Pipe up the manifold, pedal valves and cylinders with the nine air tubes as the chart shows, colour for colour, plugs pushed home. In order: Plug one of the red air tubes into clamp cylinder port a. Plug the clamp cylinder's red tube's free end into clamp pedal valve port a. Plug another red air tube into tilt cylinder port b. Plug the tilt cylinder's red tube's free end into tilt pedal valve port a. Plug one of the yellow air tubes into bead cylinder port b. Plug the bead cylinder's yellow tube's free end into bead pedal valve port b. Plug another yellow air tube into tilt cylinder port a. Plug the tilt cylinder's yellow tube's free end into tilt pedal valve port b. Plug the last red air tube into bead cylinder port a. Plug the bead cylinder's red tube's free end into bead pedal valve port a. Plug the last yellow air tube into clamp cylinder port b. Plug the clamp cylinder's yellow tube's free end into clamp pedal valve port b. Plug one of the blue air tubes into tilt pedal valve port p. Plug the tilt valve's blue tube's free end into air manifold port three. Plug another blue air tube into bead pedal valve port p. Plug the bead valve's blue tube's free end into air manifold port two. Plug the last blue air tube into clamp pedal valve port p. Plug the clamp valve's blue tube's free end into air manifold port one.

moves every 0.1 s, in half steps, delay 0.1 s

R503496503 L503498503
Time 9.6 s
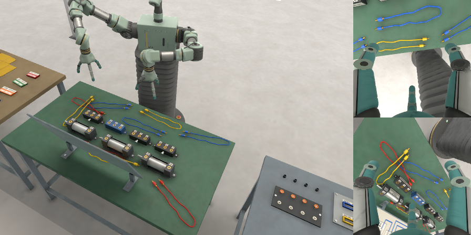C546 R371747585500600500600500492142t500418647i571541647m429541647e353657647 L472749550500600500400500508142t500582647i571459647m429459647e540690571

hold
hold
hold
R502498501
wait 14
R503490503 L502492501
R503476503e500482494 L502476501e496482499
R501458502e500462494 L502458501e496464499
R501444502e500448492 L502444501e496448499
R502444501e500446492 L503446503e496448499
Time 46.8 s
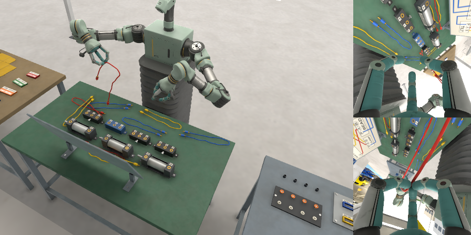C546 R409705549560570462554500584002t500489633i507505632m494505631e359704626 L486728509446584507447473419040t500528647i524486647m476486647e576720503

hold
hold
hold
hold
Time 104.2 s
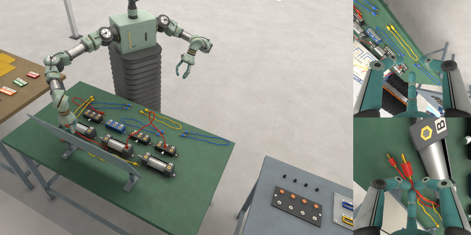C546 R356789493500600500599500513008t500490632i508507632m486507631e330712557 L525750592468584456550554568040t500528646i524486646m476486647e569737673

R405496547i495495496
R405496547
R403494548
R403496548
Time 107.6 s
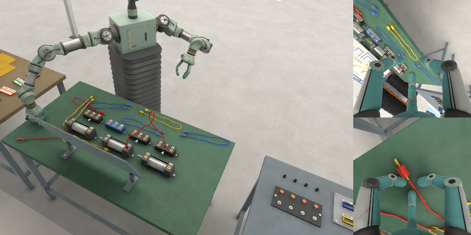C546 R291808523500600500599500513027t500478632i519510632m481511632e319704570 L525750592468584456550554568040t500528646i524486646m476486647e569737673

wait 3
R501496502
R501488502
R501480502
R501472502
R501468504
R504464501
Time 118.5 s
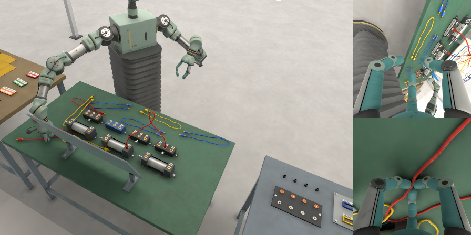C546 R317810492496600493475506597007t500489632i510506632m490507631e332717556 L524750591468584456544473415040t500528646i524486646m476486647e558752662

Ri494496497m504497498
R502502506
R495488512
R485474521
R463464537
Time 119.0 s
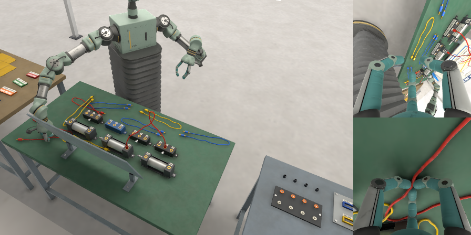C546 R317810492496600493475506597007t500489633i510506632m490507631e332716556 L524750591468584456544473415040t500528646i524486646m476486647e558752662

R445460555t500505497
R430462569
R425466575
R421470576
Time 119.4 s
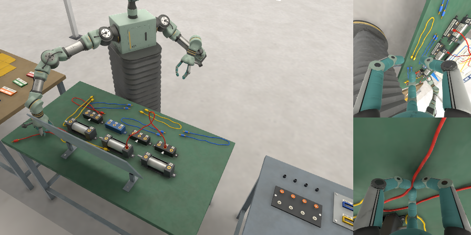C546 R308805500496600493475506597007t500489633i510506633m490507631e325710562 L524750591468584456544473415040t500528646i524486646m476486647e558752662

R423470575
R423468573
R427462574501500498500
R438446575503498495500
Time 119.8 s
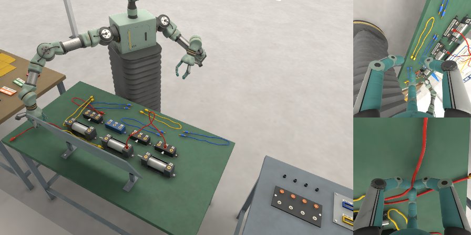C546 R298801510496600493475506597007t500489633i510506633m490507631e319702569 L524750591468584456544473415040t500528646i524486646m476486647e558752662

R454428573504498493500
R476408565506496490500e472438556
R500394554507496488500
R517386545508494485500
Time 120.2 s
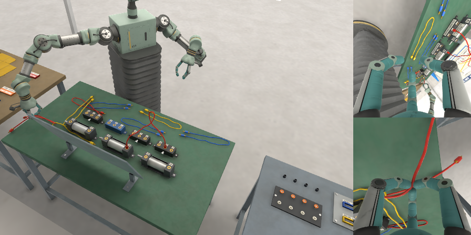C546 R289790522500600495474505596007t500489633i510506633m490507631e315693577 L524750591468584456544473415040t500528646i524486646m476486647e558752662

R528382540510494485500
R532382539510494485500
R535380536510494483500
R533380537508494483500
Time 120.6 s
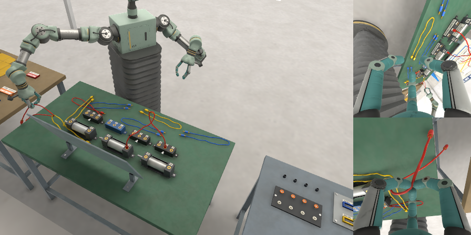C546 R293772528507600500471502596007t500489633i509506633m490507632e312682586 L524750591468584456544473415040t500528646i524486646m476486647e558752662

R533380537508494483500
R535380536508496483500
R535380536510496483500
R535380536510494483500e513446525
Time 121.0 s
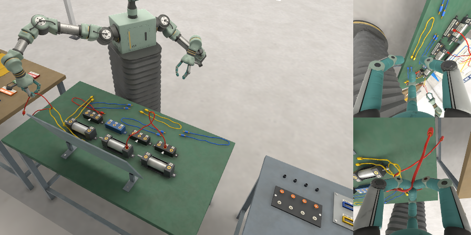C546 R298756533515599504469501595007t500489633i509506633m490507632e312671592 L524750591468584456544473415040t500528646i524486646m476486647e558752662

R535380536510494483500
R535380536508494483500
R533380537508494483500
R535380536508496483500
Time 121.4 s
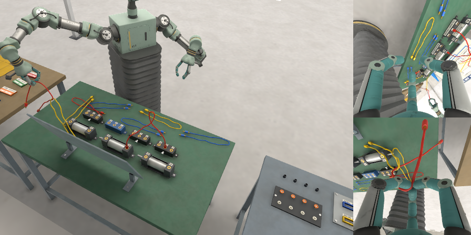C546 R303737538523597510466499594007t500489633i509506632m490507632e315662596 L524750591468584456544473415040t500528646i524486646m476486647e558752662

R537380535507496481500
R545384535507494481500
R555390533507494481500
R576402529510494483500
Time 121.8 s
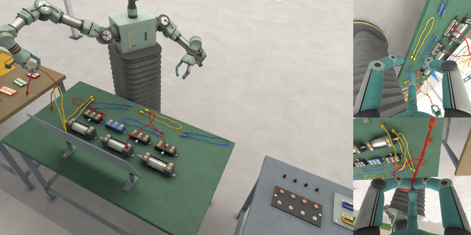C546 R310717544532593515463498593006t500489633i509506632m490507632e319653599 L524750591468584456544473415040t500528646i524486646m476486647e558752662

R601414522510494483500
R628438514508496483500
R652460508506496484500
R666480502506496484500
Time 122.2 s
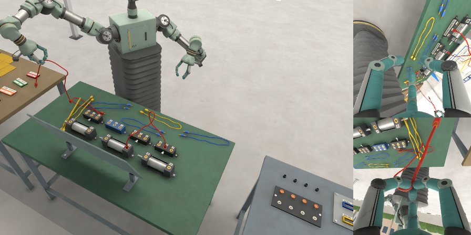C546 R326704547540589520460498592006t500489633i509506632m490507632e324645602 L524750591468584456544473415040t500528646i524486646m476486647e558752662

R672490500506496486500
R676496497505498486500
R677500495505498488500
R677500495505498486500
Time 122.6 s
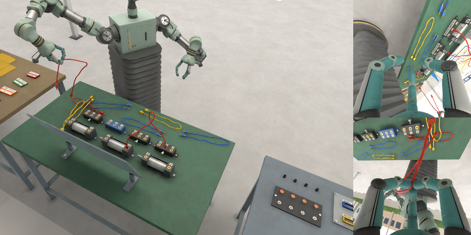C546 R353703547546586524457497590006t500489633i509506632m490507632e325642603 L524750591468584456544473415040t500528646i524486646m476486647e558752662

R677502495505498486500
R677500495505498486500
R677500495503498487500e531496431
R677500495503498487500e541494424
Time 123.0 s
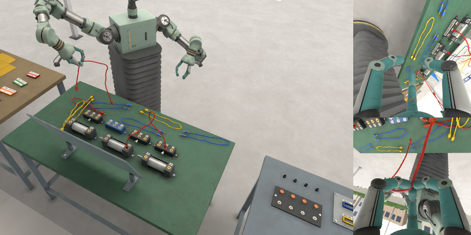C546 R378703546549583527456497590006t500489633i509506632m490507632e327642596 L524750591468584456544473415040t500528646i524486646m476486647e558752662

R677502495505500486500e552492417
R677502495504500484500e562492410
R677502495504500484500
R676502493504498484500
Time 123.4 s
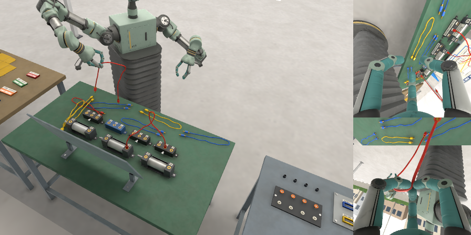C546 R409704544554578530454498589006t500489633i509506632m490507632e335641584 L524750591468584456544473415040t500528646i524486646m476486647e558752661

R675502493504498484500
R666502493503500487500
R652500493503500487500e586506420
R623500495501500489500e571512435
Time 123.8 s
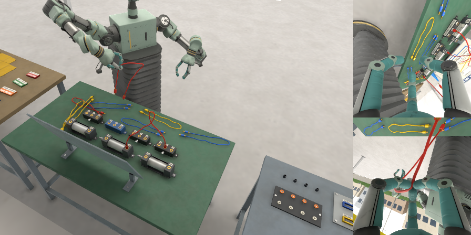C546 R436704543559574533452498588006t500489633i509506632m490507632e349638570 L524750591468584456544473415040t500528646i524486646m476486647e558752662

R592498495501500489500
R555498497
hold
hold
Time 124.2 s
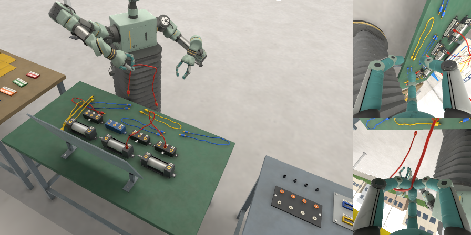C546 R451705543561571534452499587006t500489633i509506632m491507632e359640562 L524750591468584456544473415040t500528646i524486646m476486647e558752662

hold
hold
hold
hold
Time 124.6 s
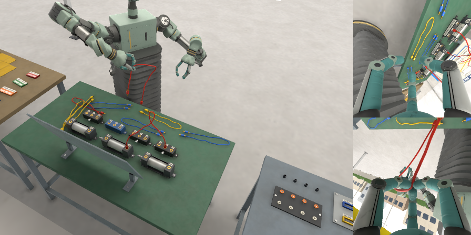C546 R451704543562571534452500588006t500489633i509506632m491507632e359640561 L524750591468584456544473415040t500528646i524486646m476486647e558752662

hold
R498498501
hold
hold
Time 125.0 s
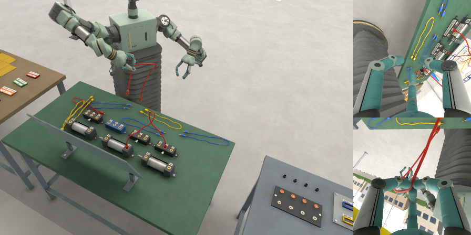C546 R451705543562570534452500588006t500489633i509506632m490507632e359640561 L524750591468584456544473415040t500528646i524486646m476486647e558752662

R499498502
hold
hold
hold
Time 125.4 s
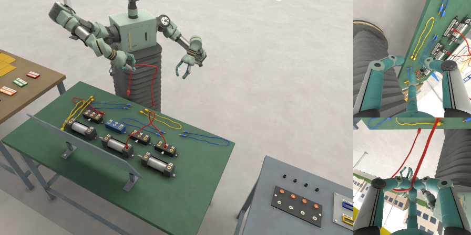C546 R451705542562570534452500588006t500489633i509506632m491507632e359640561 L524750591468584456544473415040t500528646i524486646m476486647e558752662

hold
hold
hold
hold
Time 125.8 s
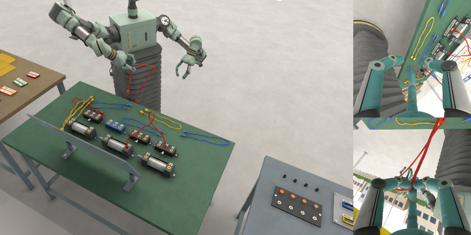C546 R451705542562570534452500588006t500489633i509506632m491507632e359640561 L524750591468584456544473415040t500528646i524486646m476486647e558752662

hold
hold
hold
hold
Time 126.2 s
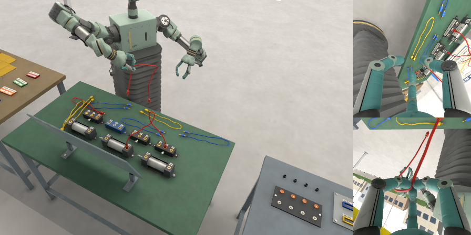C546 R451705542562570534452500588006t500489633i509506632m491507632e359640561 L524750591468584456544473415040t500528646i524486646m476486647e558752662

hold
hold
hold
hold
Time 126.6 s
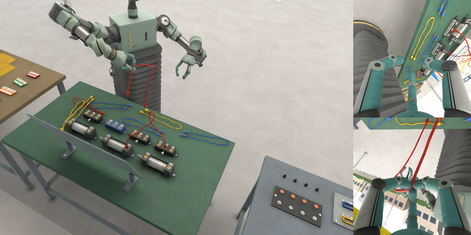C546 R451705542562570534452500588006t500489633i509506632m491507632e359640561 L524750591468584456544473415040t500528646i524486646m476486647e558752662

B499501497
B495504488
B489508474
B484512460
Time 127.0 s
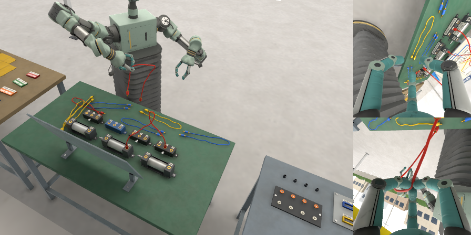C546 R449705543563570533454500589006t500489633i509506632m491507632e358640563 L523750590467584457542473413040t500528646i524486646m476486647e558752661

B479516448
B475519438
B472522430
B471524426
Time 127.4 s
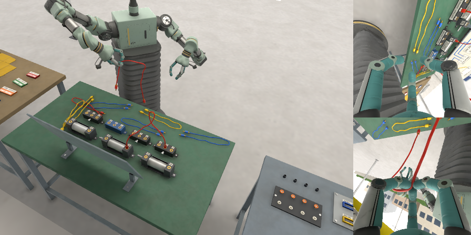C546 R430705555568570522469500595006t500489633i509506632m491507632e345640587 L511750589460584463528473408040t500528646i524486646m476486647e558752654

B471524426
B472523428
B473521433
B476518441
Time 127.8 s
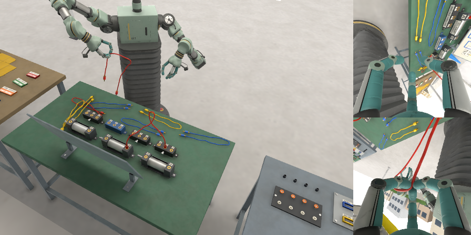C546 R410705574571570507491500600006t500489633i509506632m491507632e334640623 L497750590453584473507473404040t500528646i524486646m476486647e556752642

B481514453
B486510465
B492506479
B498501490
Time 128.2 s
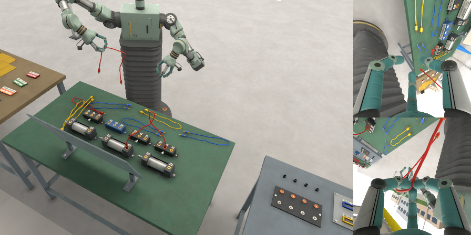C546 R400704588571570497504500600006t500489633i509506632m491507632e331640648 L488750592450584479494473404040t500528646i524486646m476486647e553752635

B505494489
B512486476
B519478460
B525471447
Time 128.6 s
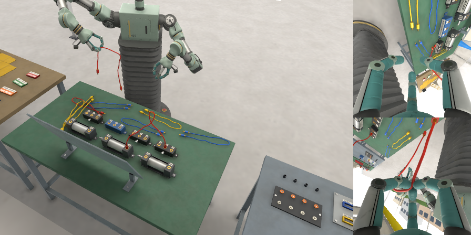C546 R395704587570571494508500600006t500489633i509506632m491507632e327640652 L483750588449584481491473404040t500528646i524486646m476486647e547752628

B529465437
B531461431
B532459427
B532459427
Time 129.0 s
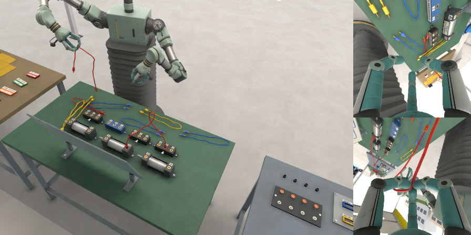C546 R355705586568570480528500596006t500489633i509506632m491507631e306640663 L441750569446584492471473408040t500528646i524486646m476486647e519752599

B530462431
B527466438
B523471448
B517478461
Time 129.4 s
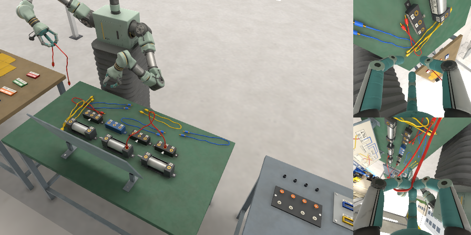C546 R322705593564570468545500590006t500489633i509506632m491507631e286640680 L404750561446584502455473415040t500528646i524486646m476486647e482752574

B511487476
hold
hold
hold
